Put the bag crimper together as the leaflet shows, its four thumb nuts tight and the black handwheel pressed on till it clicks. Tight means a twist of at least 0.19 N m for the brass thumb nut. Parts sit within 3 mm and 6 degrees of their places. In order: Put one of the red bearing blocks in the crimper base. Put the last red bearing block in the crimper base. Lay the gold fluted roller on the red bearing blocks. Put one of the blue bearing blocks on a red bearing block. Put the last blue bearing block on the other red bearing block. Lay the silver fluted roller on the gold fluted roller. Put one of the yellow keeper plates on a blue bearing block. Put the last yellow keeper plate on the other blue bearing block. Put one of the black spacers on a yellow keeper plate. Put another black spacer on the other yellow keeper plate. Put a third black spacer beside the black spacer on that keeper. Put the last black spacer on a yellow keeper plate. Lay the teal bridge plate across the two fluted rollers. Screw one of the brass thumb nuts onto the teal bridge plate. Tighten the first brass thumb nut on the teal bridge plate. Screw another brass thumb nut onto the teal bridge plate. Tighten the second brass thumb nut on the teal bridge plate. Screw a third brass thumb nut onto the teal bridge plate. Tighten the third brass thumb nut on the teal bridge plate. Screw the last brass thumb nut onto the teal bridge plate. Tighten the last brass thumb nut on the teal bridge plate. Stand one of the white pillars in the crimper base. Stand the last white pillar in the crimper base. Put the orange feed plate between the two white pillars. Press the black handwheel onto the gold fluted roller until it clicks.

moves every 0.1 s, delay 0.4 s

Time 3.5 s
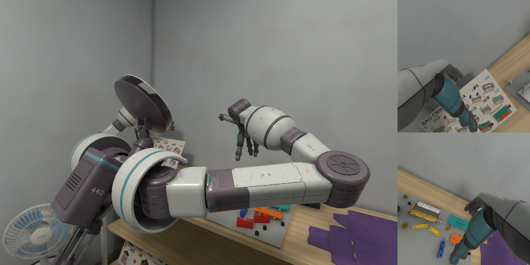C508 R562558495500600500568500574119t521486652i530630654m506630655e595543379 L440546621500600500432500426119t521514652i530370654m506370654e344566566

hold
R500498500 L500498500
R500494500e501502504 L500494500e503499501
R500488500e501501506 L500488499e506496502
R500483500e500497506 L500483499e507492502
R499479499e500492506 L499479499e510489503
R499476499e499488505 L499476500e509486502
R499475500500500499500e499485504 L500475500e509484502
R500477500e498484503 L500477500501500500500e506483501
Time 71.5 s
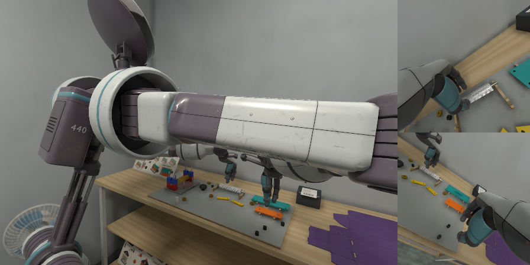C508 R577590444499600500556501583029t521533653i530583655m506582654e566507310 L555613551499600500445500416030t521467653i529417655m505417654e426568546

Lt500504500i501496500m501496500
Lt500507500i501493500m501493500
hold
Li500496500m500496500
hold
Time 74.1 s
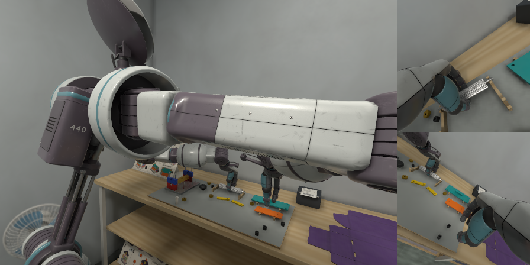C508 R577590444499600500556501583029t521533653i530583655m506582654e566507310 L556624551500600500446500416028t521467653i530419655m506418655e426573543

Lt503475492i499520494m500508496
Lt503471490i499521493m500509496
L499493500t503471490i500521493m500510497
L499479500e500491507
L491466501500505500500e490485515
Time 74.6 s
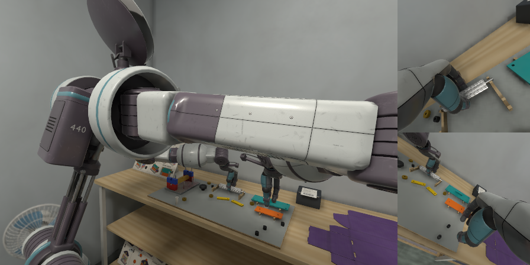C508 R577591444499600500556501583029t521533653i530583655m506582654e566507310 L556624551500600500446500416024t521465653i530421654m506420654e426573543

L477461504500513500500e471481523
L461466507500521500500e450480527
L452474509499526500500e437479527
L447480510499529500500e432478524
L447483511499530500500e431475520
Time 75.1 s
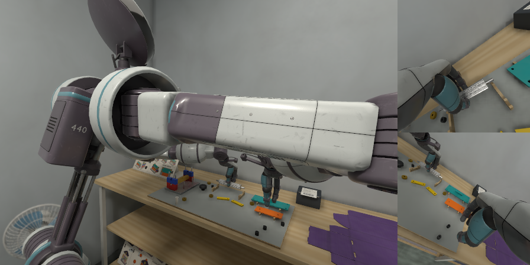C508 R577591444499600500556500583029t521533653i530583655m506582654e566508310 L550612552500600501436500423023t521465653i530422655m506421654e420568548

L447483510499530500500e434472516
L447482510499529500500e437469512
L446484509498529500500e441469509
L447482510498530500500
L447484510499530500500
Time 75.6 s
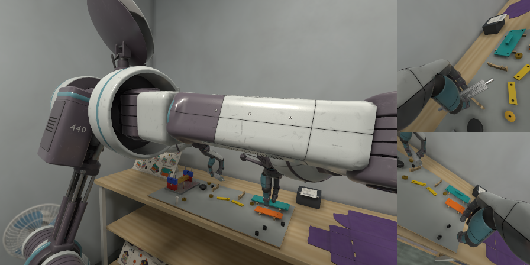C508 R577590444500600500556500583029t521533653i530583655m506582654e566507310 L526603556500600501408501461023t521465653i530422655m506421654e387556559

L448483511499529500500
L447484510498529501500
L447483510498530501500
L452494509499527501500
L460514508499522501500
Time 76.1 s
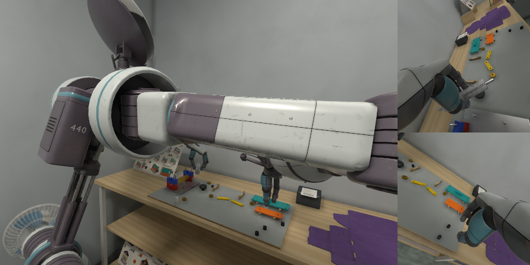C508 R577590444499600500556500583029t521533653i530583655m506582654e566508310 L495595560501600501402501518023t521465653i530422655m506421654e359541561

L473528505499515501500
L488530503499508501500
L498522501e503505499
L500511500500500501500e503501500
Le501497501
